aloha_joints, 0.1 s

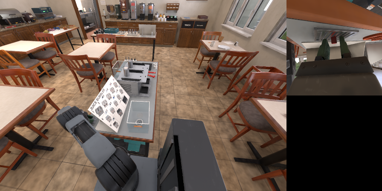R joints 32 76 55 -37 73 134, 459 -377 767, -54 -35 -77, 54 -84 0, 30. Torso joints 497. Base. Head -83 43. Camera -50 84 1530, 9 -73 -68, -99 -12 0
[0.558, 1.319, 0.968, -0.653, 1.269, 2.342, 0.32, 0.497, 0.000, 0.000, 0.000, -1.451, 0.750]

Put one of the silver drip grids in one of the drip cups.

[0.558, 1.319, 0.968, -0.653, 1.269, 2.342, 0.00, 0.497, 0.000, 0.000, 0.000, -1.451, 0.750]
